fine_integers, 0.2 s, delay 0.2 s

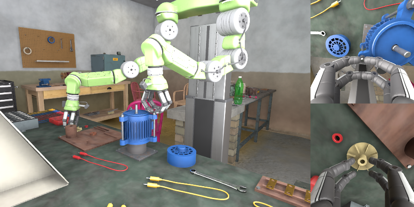R 564 -482 26, 10 -10 -99, 72 70 0, 31, tips 19 -24 147, 18 23 147, -18 24 147, -18 -24 147. L 473 66 173, -9 0 -100, 9 -100 0, 6, tips 19 11 131, 18 -11 131, -18 -6 129, -18 5 129. Base. Camera 1076 573 356, -75 -64 -18, -65 76 1
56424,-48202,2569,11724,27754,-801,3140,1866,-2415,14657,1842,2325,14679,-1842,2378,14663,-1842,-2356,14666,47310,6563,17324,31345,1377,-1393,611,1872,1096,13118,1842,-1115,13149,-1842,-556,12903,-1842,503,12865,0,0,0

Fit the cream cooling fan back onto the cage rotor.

56464,-48221,2532,11726,27761,-804,2115,1866,-1915,14657,1842,1825,14679,-1842,1878,14663,-1842,-1856,14666,47330,6475,17208,31331,1711,-1406,278,1872,1093,13117,1842,-1118,13150,-1842,-557,12908,-1842,505,12869,12,7,1
